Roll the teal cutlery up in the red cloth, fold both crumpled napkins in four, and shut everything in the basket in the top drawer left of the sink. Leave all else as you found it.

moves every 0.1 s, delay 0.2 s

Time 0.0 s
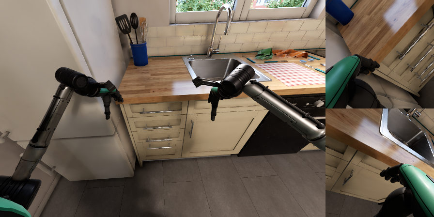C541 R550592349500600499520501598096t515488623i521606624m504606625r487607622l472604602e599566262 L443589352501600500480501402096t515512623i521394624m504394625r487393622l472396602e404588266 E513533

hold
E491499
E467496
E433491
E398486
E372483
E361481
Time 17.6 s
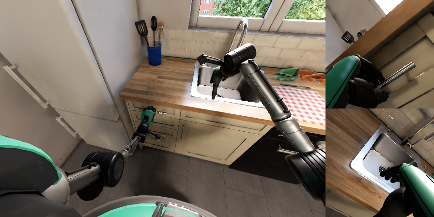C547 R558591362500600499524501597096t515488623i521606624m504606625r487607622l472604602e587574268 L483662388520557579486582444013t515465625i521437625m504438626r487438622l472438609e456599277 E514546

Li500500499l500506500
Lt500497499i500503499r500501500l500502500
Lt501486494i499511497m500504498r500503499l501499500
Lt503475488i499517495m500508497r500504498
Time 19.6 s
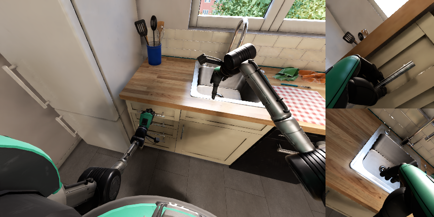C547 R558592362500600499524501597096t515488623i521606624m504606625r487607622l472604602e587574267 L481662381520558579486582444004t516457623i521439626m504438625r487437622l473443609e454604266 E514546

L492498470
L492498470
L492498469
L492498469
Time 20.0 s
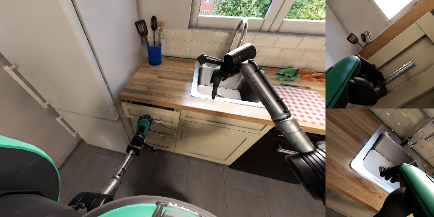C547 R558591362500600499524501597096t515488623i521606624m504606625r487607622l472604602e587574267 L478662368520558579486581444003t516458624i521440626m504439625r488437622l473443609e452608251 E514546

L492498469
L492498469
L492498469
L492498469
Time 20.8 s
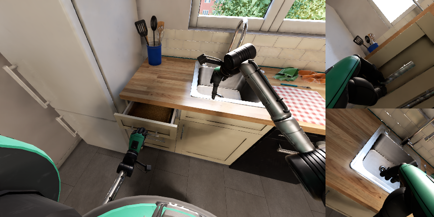C547 R558591362500600499524501597096t515488623i521606624m504606625r487607622l472604602e587574268 L472663344519558579486582444003t516458624i521440626m504439625r488438622l473443609e447607227 E514546

L492498469
L492498470
L492498470
L492497470
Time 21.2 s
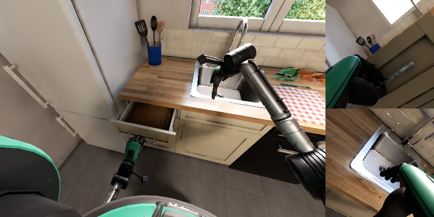C547 R558591362500600499524501597096t515488623i521606624m504606625r487607622l472604602e587574268 L469663332520558579486582444003t516458624i521440626m504439625r488438621l473443609e445604217 E514546

L492497470
L493497472
L494498476
L495497481
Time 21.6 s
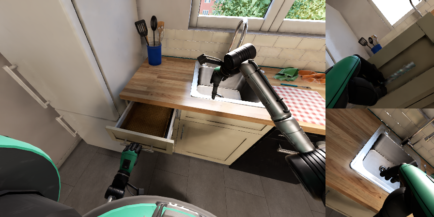C547 R558591362500600499524501597096t515488623i521606624m504606625r487607622l472604602e587574268 L466663320519558579486581444003t516458624i521440626m504439625r488438621l473443609e444600208 E514546

L496497486
L497498491
hold
hold
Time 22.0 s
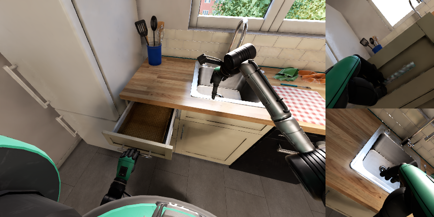C547 R558591362500600499524501597096t515488623i521606624m504606625r487607622l472604602e587574268 L464663314520558579486582444003t516458624i521440626m504439625r488438621l473443609e443597203 E514546

hold
L499498498
L499497496
L498497494e495497496
L498498492e494497496
L498498492e494497496
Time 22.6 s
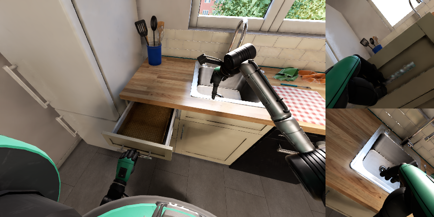C547 R558591362500600499524501597096t515488623i521606624m504606625r487607622l472604602e587574268 L464663312520558579486582444003t516458624i521440626m504439625r488438621l473443609e443597202 E514546

L498498492e495497496
L498497493e495497496
L498497493e495496496
L498498493e495496496
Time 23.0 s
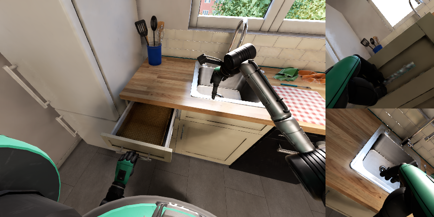C547 R558591362500600499524501597096t515488623i521606624m504606625r487607622l472604602e587574268 L464663310520558579486582444003t516458624i521440626m504439625r488438621l473443609e440596201 E514546

L498498492e495496496
L498497492
L498497492
L498497493
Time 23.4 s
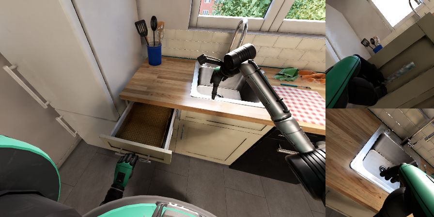C547 R558592362500600499524501597096t515488623i521606624m504606625r487607622l472604602e587574268 L463663308520558579486582444003t516458624i521440626m504439625r488438621l473443609e439595200 E514546

L498498493e494497496
L498498493e493497496
L498497492e494496496
L498497492e496496496
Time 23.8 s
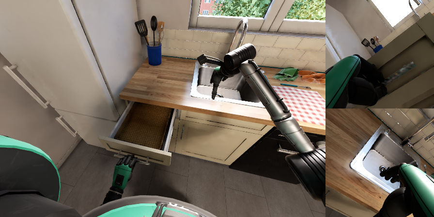C547 R558591362500600499524501597096t515488623i521606624m504606625r487607622l472604602e587574268 L462663305520558579486582444003t516458624i521440626m504439625r488438621l473443609e437594199 E514546

L498497492e496496497
L498498493e496497497
L498498493e496496497
L498497493e495497496
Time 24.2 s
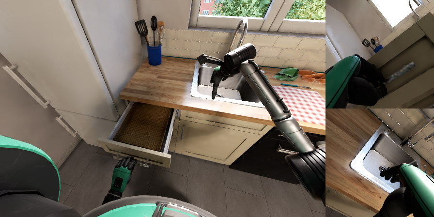C547 R558591362500600499524501597096t515488623i521606624m504606625r487607622l472604602e587574268 L462663303520558579486582444003t516458624i521441626m504439625r488438621l473443609e436593198 E514546

L498497492e495496496
L498498492e495496497
L498497492
L498498492
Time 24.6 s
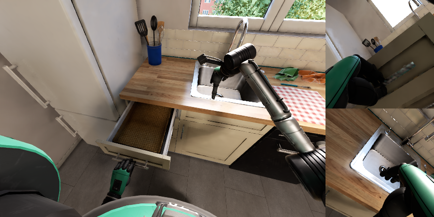C547 R558591362500600499524501597096t515488623i521606624m504606625r487607622l472604602e587574268 L461662300520558579486582444003t516458624i521441626m504439625r488438621l473443609e434592197 E514546

L498498492
L498497493e494497497
L498497493e493496497
L498497493e494497497
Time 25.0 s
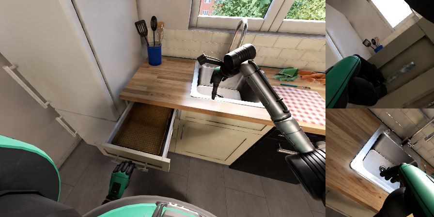C547 R558592362500600499524501597096t515488623i521606624m504606625r487607622l472604602e587574268 L461663298520558579486582444003t516458624i521441626m504439625r488438621l473443609e433591196 E514546

L498497492e495496497
L498498492
L498497492
L498497492
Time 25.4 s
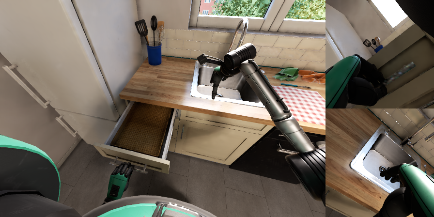C547 R558591362500600499524501597096t515488623i521606624m504606625r487607622l472604602e587574268 L460662296520558579486582444003t516458624i521441626m504439625r488438621l473443609e431590195 E514546

L498497492e493496498
L498498493e492496499
L498498493e493496499
L498497492e495496498
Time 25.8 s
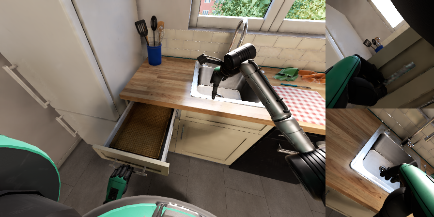C547 R558591362500600499524501597096t515488623i521606624m504606625r487607622l472604602e587574268 L459663293520558579486582444004t516459624i521441626m504439624r488438621l473443609e429588195 E514546

L497497492e495496497
L497497492e495496498
L498497493e494496498
L498498493e494496499
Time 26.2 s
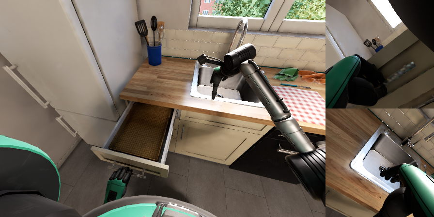C547 R558591362500600499524501597096t515488623i521606624m504606625r487607622l472604602e587574268 L459663291520558579486582444003t516459624i521441626m504439624r488438621l473443609e427587194 E514546

hold
hold
hold
L500500499
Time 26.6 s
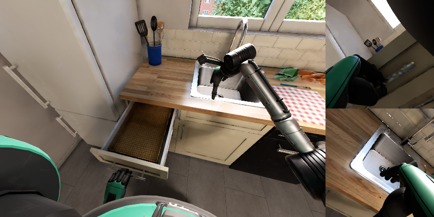C547 R558591362500600499524501597096t515488623i521606624m504606625r487607622l472604602e587574268 L458663289520558579486582444003t516459624i521441626m504439624r488438621l473443609e425587194 E514546

hold
L500499499
hold
L500500500
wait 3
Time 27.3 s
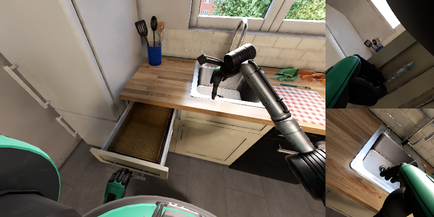C547 R558591362500600499524501597096t515488623i521606624m504606625r487607622l472604602e587574268 L459663289520557579486582444003t516458624i521441626m504439624r488438621l473443609e425587195 E514546

hold
Lt502483493i499510497m500504499r500502499
Lt500498500i500501500m500501500r500501500
Lt500501500i500499500m500499500r500499500l500499500
Lt500501500i500499500m500498500r500498500l500498500
Lt500501499i500498499m500498499r500497500l500497500
Lt500502500i500498500m500497500r500497500l500497500
Lt500512500i500492499m500492500r500493500l500492500
Lt500518501i500488500m500487501r500489500l499487501
Lt500515500i500491500l500489501
Lm500496500r500496500l500491500
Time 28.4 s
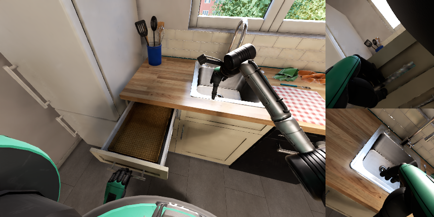C547 R558591362500600499524501597096t515488623i521606624m504606625r487607622l472604602e587574268 L459663289520558579486582444014t515464624i521436626m504434625r487433622l473438609e425587195 E514546

Lm500501500r500501500
Lm500503500
Lt500501500
Ll499500500
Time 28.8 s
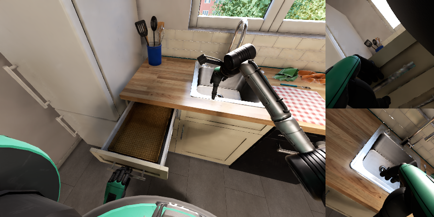C547 R558591362500600499524501597096t515488623i521606624m504606625r487607622l472604602e587574268 L459663289520558579486582444037t515478624i521427626m504425625r487425622l473425609e425587195 E514546

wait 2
R502499498t500505501i500495501m500495500r500495500l500497502 L499494496
R504499495t500510501i500490501m500489500r500489500l500492504 L497488491e491490493
R507498490t500511501i500488501m500488500r500488500l500491504 L494481488501500500500
R510497486t500513500i500488500m500488500r500488500l501492504 L493476489502500499500
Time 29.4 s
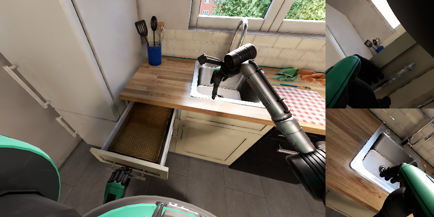C547 R558591362500600499524501597096t515491624i521602625m504603625r488603622l472603603e587574268 L458661288520558579486582444037t515479624i521427626m504427625r487426622l472424609e425586194 E514546

R512495484t500512500i500489500m500488500r500488500l501494503 L491469494503500499500
R514495483t500512500i500489500m500488500r500488500l500490502 L490465500503500499500
R514496482t500505500i500498500m500498500r500494500 L489463506504500499500
R515496482t501516499i500493500m500497500r500496500l500493500 L490464510504500499500
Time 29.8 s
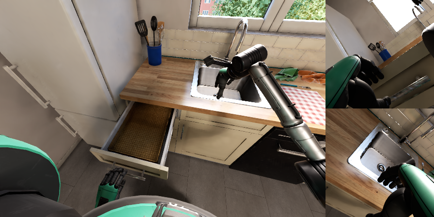C547 R562590356500600499524501597065t515507624i521586626m504587625r488587622l473592608e591576264 L455651285520555581487583446037t515479624i521427626m504427625r487426622l472424609e421579189 E514546

R515496482501500500500t500503500i500497500m500497500l500498500 L491466516
R516496481502500500500t500509499i500494499m500495499l500499500 L493469521500500500500
R518497480503500499500t499495500i500500499m500497500 L495473528497500501500
R519497480503500499500i500501500m500499500 L498477533495500501500
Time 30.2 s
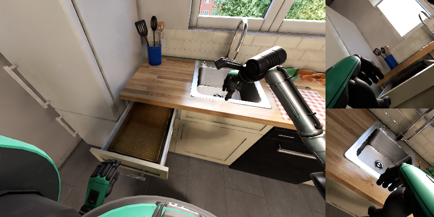C547 R569588349500600501524500597048t516517624i521580626m504582625r488582622l472584609e597577258 L451636290521552583487585449037t515479624i521427626m504427625r487426622l472424609e417571186 E514546

R520498480504500499500 L499478536494500501500
R520498479504500499500 L499479537494500502500
R520498479505500499500 L499479537494500502500
R520497479505500499500 L500479537493499502500
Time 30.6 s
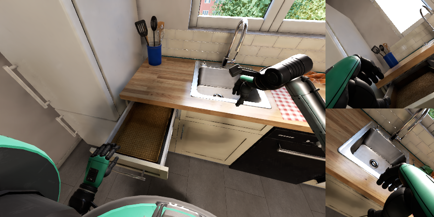C547 R577587341501600506524494597051t515514624i521580625m504580625r488581622l472583609e604579248 L450627303520559578486581443037t515479624i521427626m504427625r487426622l472424609e414570187 E514546

R520498479505500499500 L500479537493499502500
R520498479504500499500 L500478537493499502500
R519499480504500499500e515491466 L500477536492500502500
R517499481505500499500 L500474535490500503500
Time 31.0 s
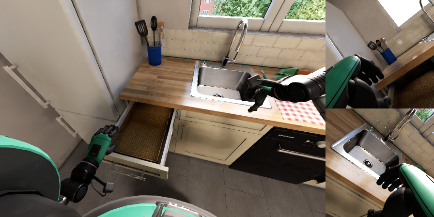C547 R585586333503599514524486596052t515513624i521580625m504580625r488581622l472583609e610579235 L450619318518567572484574435037t515479624i521427626m504427625r487426622l472424609e415576191 E514546

R516499483505500498500 L500471532489500503500
R515500484505500498500 L501469530488499503500
R516500484504500499500 L502468529488500503500
R515501484504500499500 L502467528488500504500
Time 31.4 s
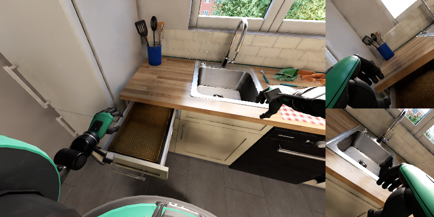C547 R592586325505598521523479595052t515513624i521580625m504580625r488581622l472583609e616575221 L450609331516577562481564425037t515479624i521427626m504427625r487426622l472424609e417587200 E514546

R515500485505500499500 L501467528487500504500
R514500485505500499500 L501468528487499504500
R514500486505500499500 L501469527488499503500
R513501487504500499500 L501472524489500503500
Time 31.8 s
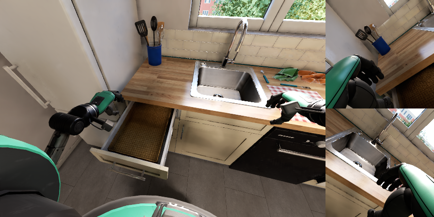C547 R598586319506596528523472593052t515513624i521580625m504580625r488581622l472583609e618571208 L450596342512587547479549415037t515479624i521427626m504427625r487426622l472424609e416598221 E514546

R510500490503500499500 L501478518491500503500
R507500493502501499500 L500485512494500502500
L500493506
hold
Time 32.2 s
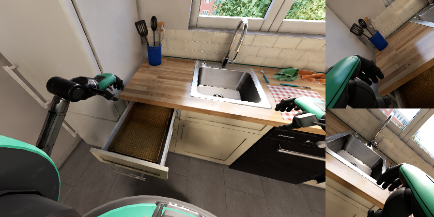C547 R603585315507594533522466591052t515513624i521580625m504580625r488581622l472583609e615572198 L451586351509594534477535409037t515479624i521427626m504427625r487426622l472424609e411598248 E514546

hold
hold
B505495500
B511488500
B514485500
